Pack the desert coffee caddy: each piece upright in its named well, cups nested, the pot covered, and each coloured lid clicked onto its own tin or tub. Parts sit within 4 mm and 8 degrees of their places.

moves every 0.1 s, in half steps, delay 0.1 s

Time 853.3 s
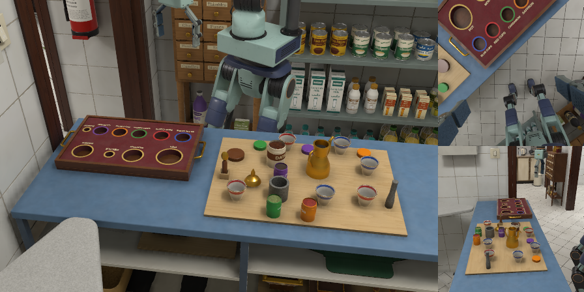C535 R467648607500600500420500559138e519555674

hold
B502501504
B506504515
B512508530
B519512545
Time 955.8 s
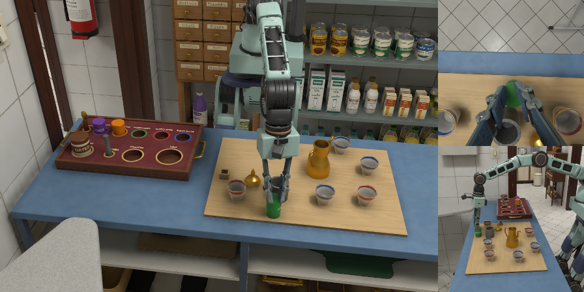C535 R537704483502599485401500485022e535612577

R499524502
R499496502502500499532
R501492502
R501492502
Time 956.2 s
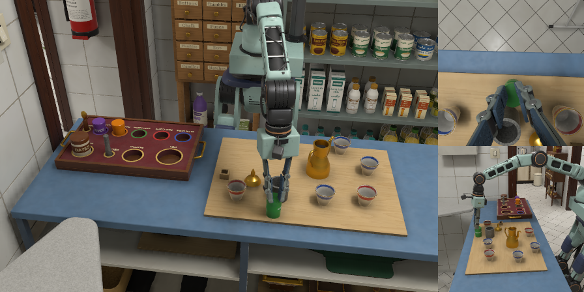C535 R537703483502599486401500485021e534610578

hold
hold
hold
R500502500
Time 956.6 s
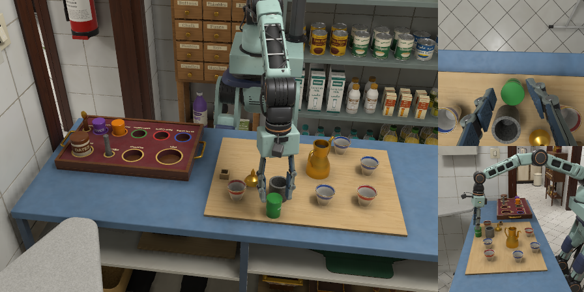C535 R537702484502599486401500485056e534609578

R499512502
R498524507
R498526509
R498522509
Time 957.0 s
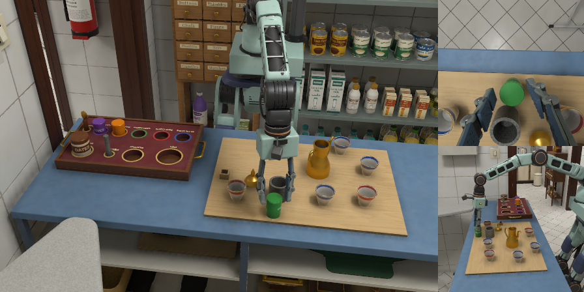C535 R537705484502599486401500485056e534609578

R499512504
hold
hold
R500500500500500500474
hold
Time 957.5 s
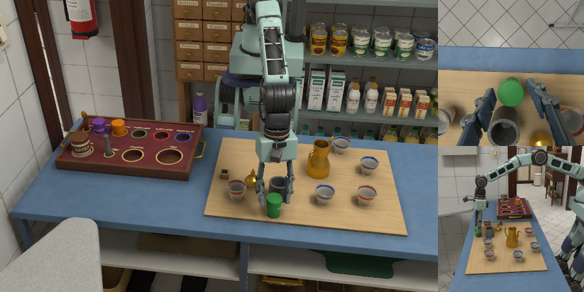C535 R537708485502599486401500485056e534609579

hold
hold
hold
hold
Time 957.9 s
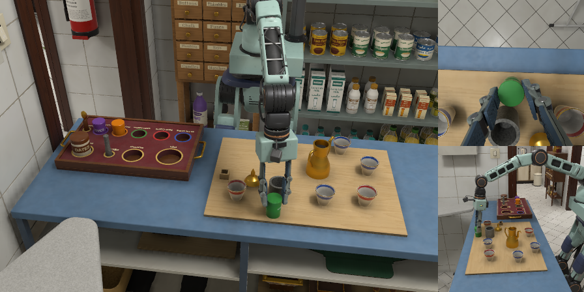C535 R537708485502599486401500485042e534609579

R500496500
R500478500
R500452500
R499422502
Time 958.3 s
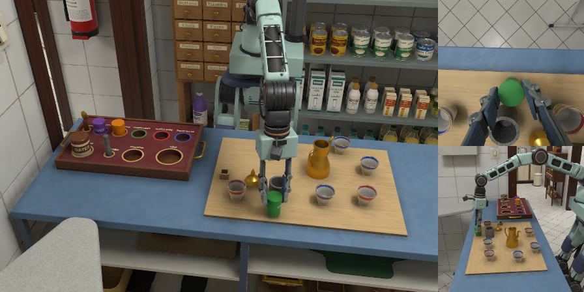C535 R537706485502599486401500485041e534608579

R493404506502502499500
R481400515502510499500
R470406529500516500500
R455414541500518500500
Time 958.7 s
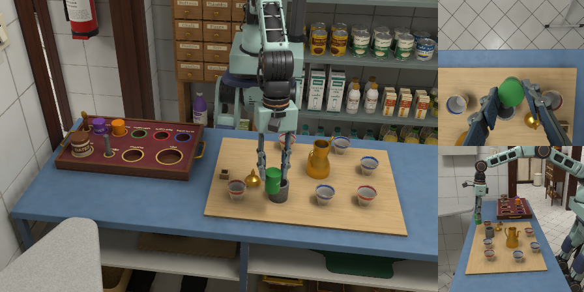C535 R535687487502599486401500488041e533599583

R445424550501520502500
R435436557502520499500
R432446562502520499500
R426456565502520499500
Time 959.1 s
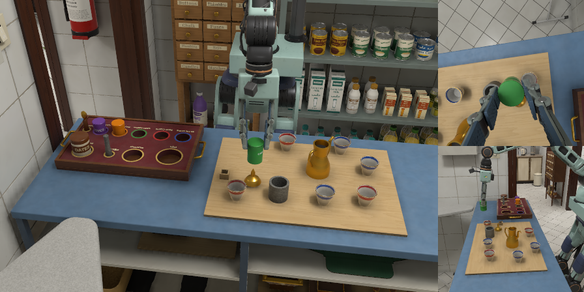C535 R521669499499599485400500504041e530584594

R425464568502520501500
R424472570502520499500
R420478571502520499500
R420484571500520500500
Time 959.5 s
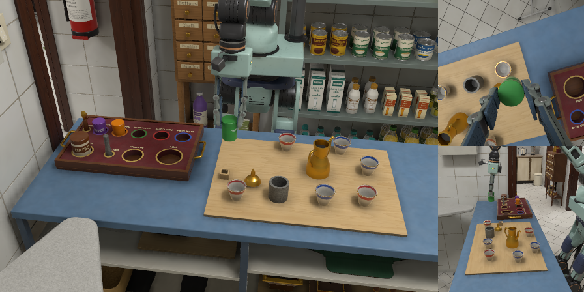C535 R505661513497599486402500519041e525573606

R420488571501520502500
R422494571502520501500
R422500571502520499500
R418504572502520499500
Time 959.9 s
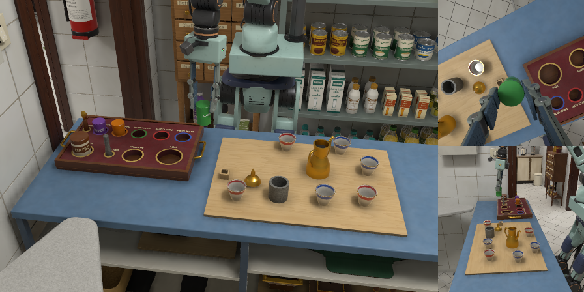C535 R487659528495599487406500534041e522566616

R418506572500520500500
R420512573500520500500
R420518573500520500500
R422524571502520501500
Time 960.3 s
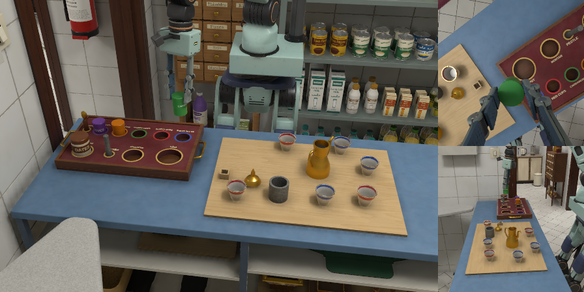C535 R472661542494599487411500546041e518563623

R423528566502518501500
R426534565501518502500
R425540568500520500500
R428548565500520500500
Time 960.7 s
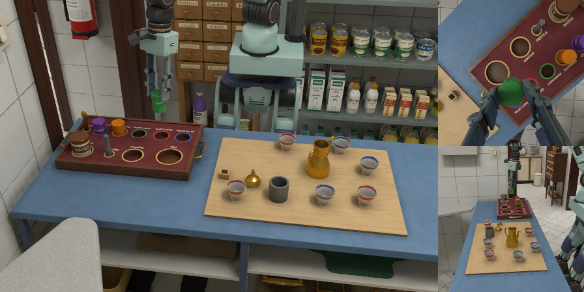C535 R453668558491599489420500560041e514563626

R431558560500520500500
R440568553501520502500
R445576550501520502500
R458584536500520500500
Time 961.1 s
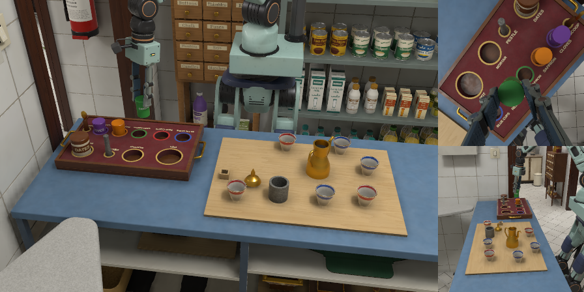C535 R440679570490599490428500570041e506566625

R470586527500518500500
R483572515501510502500
R494552508
R500524500
